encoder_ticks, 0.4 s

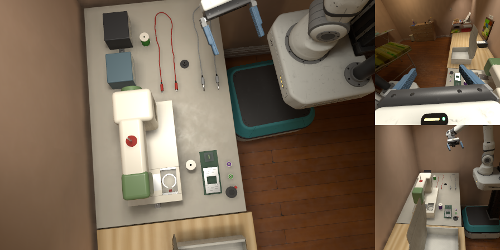R joints 18 4 120 55 102 52, 387 81 1263, -20 92 -35, 98 18 -8, 110. Torso joints 549. Camera 577 390 1968, -4 -17 -98, -98 19 0
2256,2091,3416,2679,3206,2636,110,549

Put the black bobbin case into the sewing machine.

2244,2092,3427,2673,3198,2632,70,549
